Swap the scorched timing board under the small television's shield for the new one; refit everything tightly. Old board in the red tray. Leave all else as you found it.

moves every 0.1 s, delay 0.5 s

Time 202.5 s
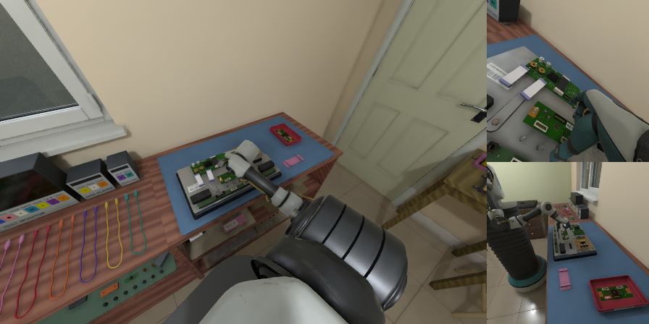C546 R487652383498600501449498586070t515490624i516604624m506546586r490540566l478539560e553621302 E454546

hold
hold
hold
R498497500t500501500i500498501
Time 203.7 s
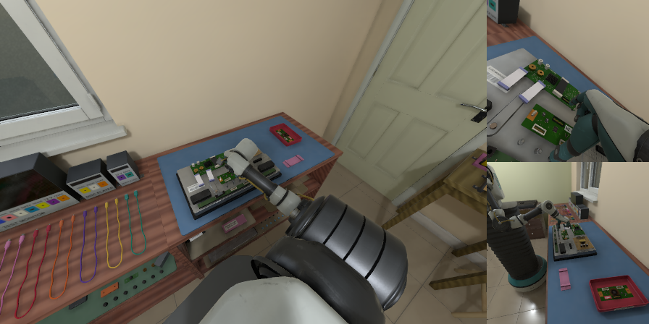C546 R486650384498600501449498586065t515492624i515599625m506544574r490540566l478539560e550621304 E454546

R480512517
R492517507
R499515500
hold
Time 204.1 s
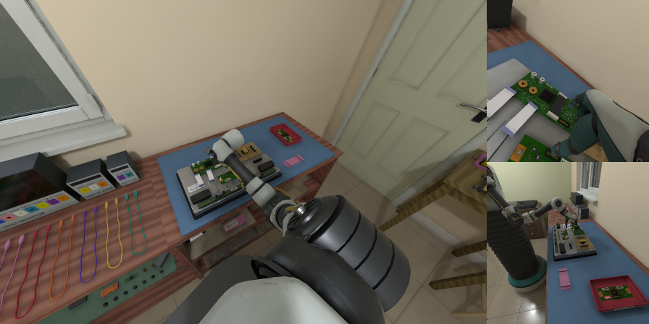C547 R472649397499600500449500586057t515498625i515596626m506544574r490540566l479539559e527621311 E454546

hold
hold
R500502498
R500506498500501500500
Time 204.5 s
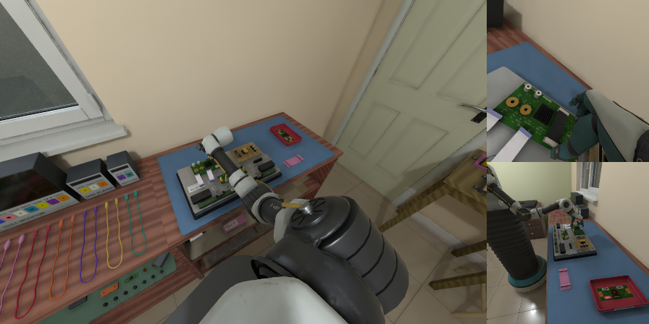C547 R464653405500600499450501587061t515496624i515599625m506544575r490540566l479539560e514616314 E454546

R500509498
R500507498
hold
hold
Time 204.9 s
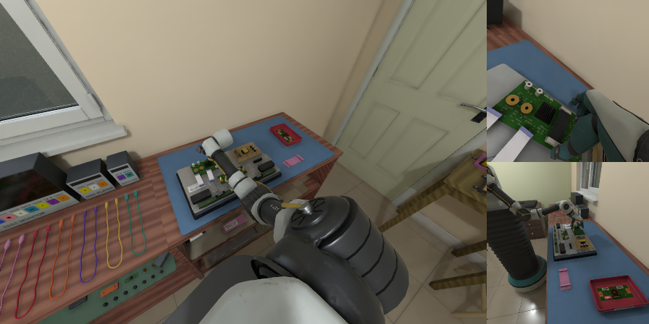C547 R463655405500600500450500587061t515496624i515599625m506544575r490540566l479539560e514617314 E454546

hold
R500498499
hold
Rt500506500i500490500
